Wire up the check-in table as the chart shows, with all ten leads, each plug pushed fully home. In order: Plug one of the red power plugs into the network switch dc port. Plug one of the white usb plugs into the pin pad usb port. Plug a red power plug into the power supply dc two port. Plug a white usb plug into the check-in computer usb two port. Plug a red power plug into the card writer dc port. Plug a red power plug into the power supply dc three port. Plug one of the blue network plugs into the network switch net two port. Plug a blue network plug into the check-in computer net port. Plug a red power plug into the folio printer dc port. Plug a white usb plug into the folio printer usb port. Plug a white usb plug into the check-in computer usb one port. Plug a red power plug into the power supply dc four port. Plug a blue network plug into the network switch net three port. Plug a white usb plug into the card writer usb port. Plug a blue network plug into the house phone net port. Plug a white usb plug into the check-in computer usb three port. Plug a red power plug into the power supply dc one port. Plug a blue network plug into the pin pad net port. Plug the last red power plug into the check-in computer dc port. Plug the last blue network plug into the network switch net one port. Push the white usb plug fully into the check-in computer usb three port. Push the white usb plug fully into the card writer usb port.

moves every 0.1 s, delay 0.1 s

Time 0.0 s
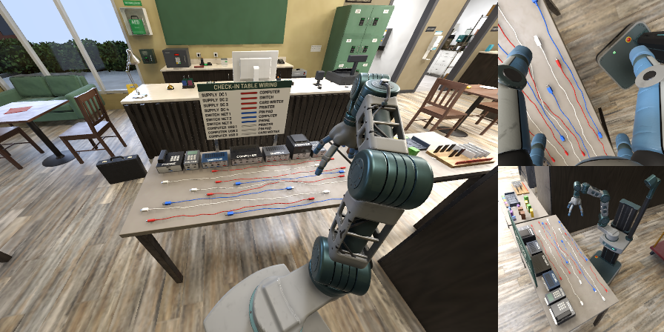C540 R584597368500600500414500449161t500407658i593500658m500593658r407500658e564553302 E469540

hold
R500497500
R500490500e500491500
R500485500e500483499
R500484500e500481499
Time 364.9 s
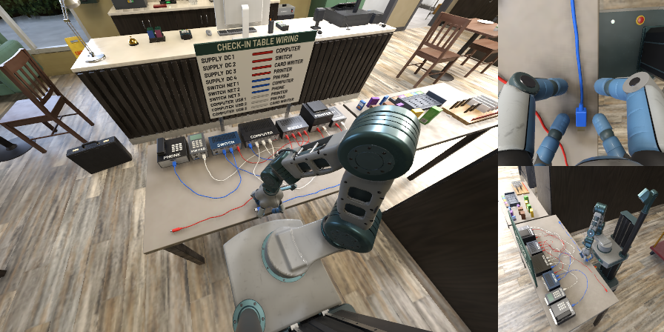C554 R523675320498600500449499414056t500463657i538500657m500537658r463500658e556550296 E483554

Rm500493501r507500501
Rm500494501r506500501
Rm500494501r506500501
Rm500494501r506500501
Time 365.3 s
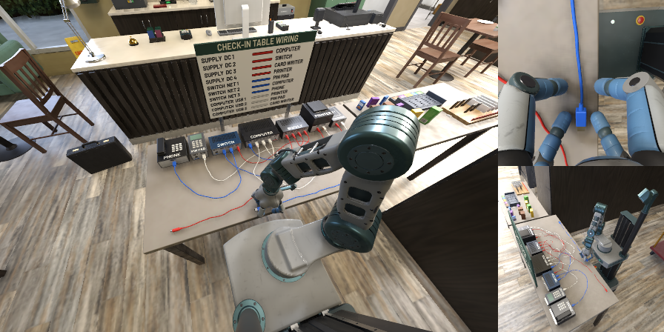C554 R523675320498600500449499414050t500463657i538500657m500532659r468500659e556550296 E483554

Rm500494501r506500501
Rm500493500r507500500
Rm500491499r509500499
Rm500491498r508500498
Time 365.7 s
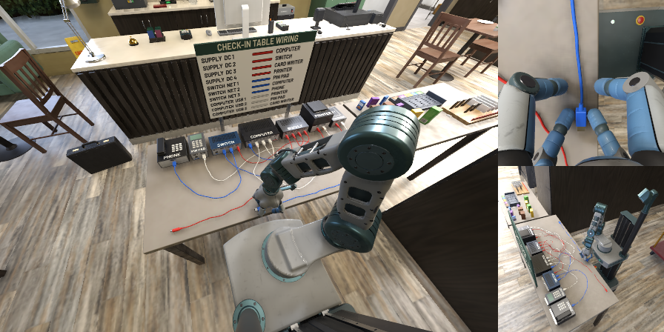C554 R523675320498600500449499414042t500463657i538500657m500523659r477500659e556550296 E483554

hold
Rm500490497r509500497
Rm500489496r511500496
Rm500488495r511500496
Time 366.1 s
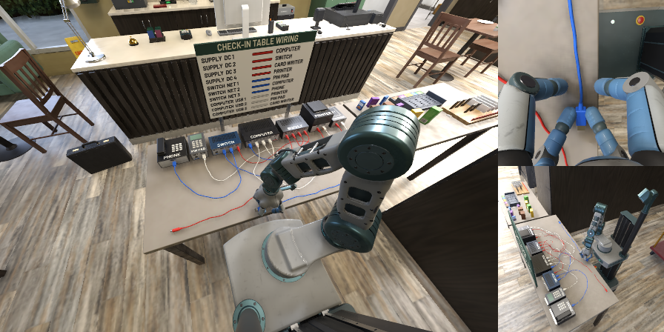C554 R523675320498600500449499414040t500463657i538500657m500521659r479500659e556550296 E483554

Rm500487494r512500495
Rr513500494
R500496500m500487494
R499491500
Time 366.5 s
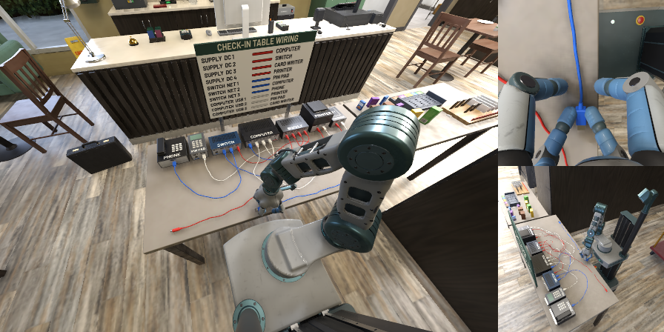C554 R523674320498600500449499414039t500463657i538500657m500521659r479500659e557550295 E483554

R498487501
R494485503500501500500
R487487508500505500500
R479491512500510500500
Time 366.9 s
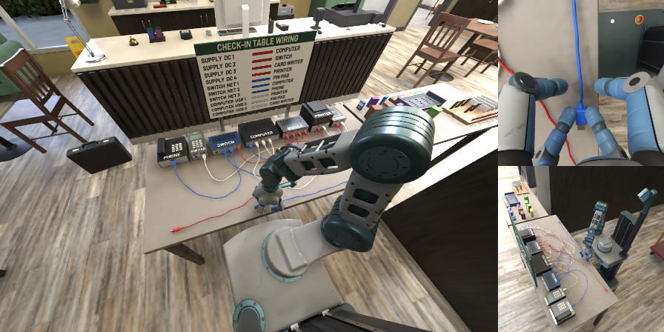C554 R519668323498600500445499417039t500463657i538500657m500521659r479500659e559549294 E483554

R473495515500515500500
R469497517500517500500
R464498520500519500500e476505525
R460499522500521500500e472506528
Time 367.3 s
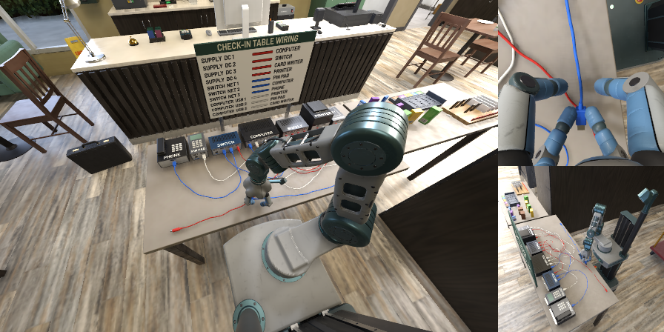C554 R507667329498600500428499431039t500463657i538500657m500521659r479500659e551551302 E483554

R455500525500523500500e468509525
R452500525500525500500
R449499527500527501500
R447500529501528501500
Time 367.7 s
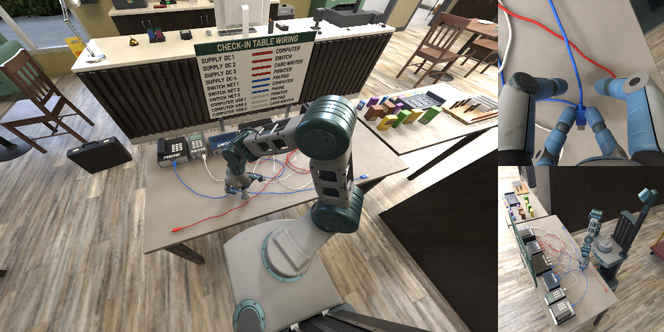C554 R484667342499600500406499467039t500463657i538500657m500521659r479500659e536556313 E483554

R446500529501528501500
R446500529501528501500
R446500529500528500500
R447500529500527500500
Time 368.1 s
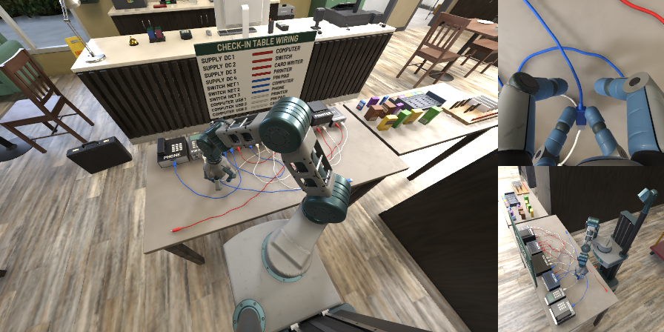C554 R464667352499600501400499503039t500463657i538500657m500521659r479500659e519564324 E483554

R451500528501525501500
R456501526501523501500e467522519
R463502525501520501500e470522517
R470503525501517501500e474518516
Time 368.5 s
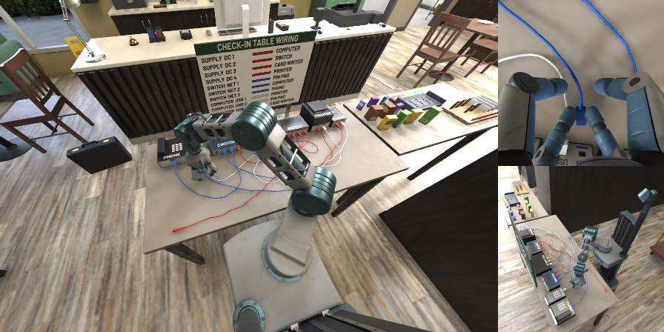C554 R443667365500600501408500539039t500463657i538500657m500521659r479500659e504573332 E483554

R479505524501512501500e481514514
R487506522501507501500e487512512
R493506517e492509509
R496504513e495508507
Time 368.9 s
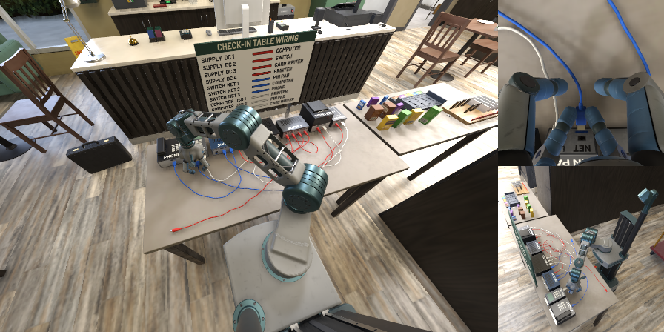C554 R438670374500600502412499547039t500463657i538500657m500521659r479500659e497579338 E483554

R498502507
hold
R500500500
hold
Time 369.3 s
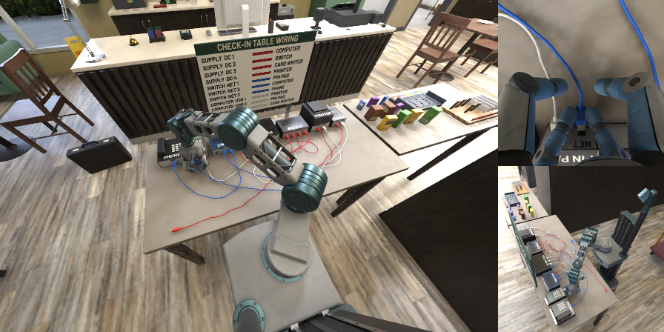C554 R438670375499600502412498547039t500463657i538500657m500521659r479500659e496580339 E483554

hold
R499500503
R497500506
R497500507
R498500505
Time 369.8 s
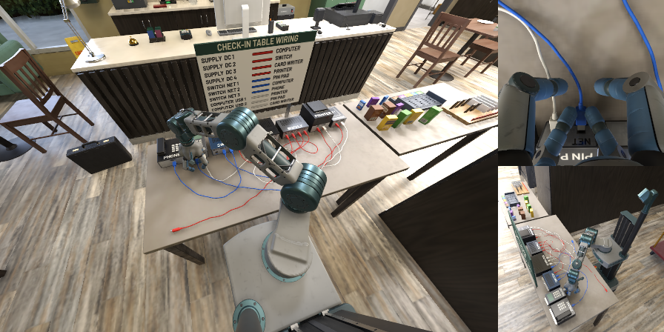C554 R437670377499600502412498547039t500463657i538500657m500521659r479500659e495581340 E483554

R500499503
R500499503502500500500
R499500503503500501500
R499500502503500501500
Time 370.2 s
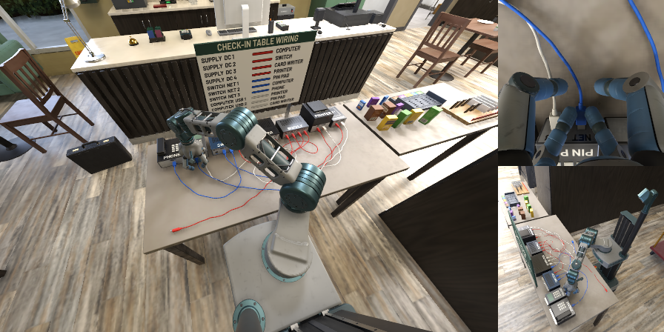C554 R437670378499600504412497547039t500463657i538500657m500521659r479500659e495581340 E483554

R500500502502500501500
R500500501
hold
hold
Rt500512500i488500500m500497499r502500499
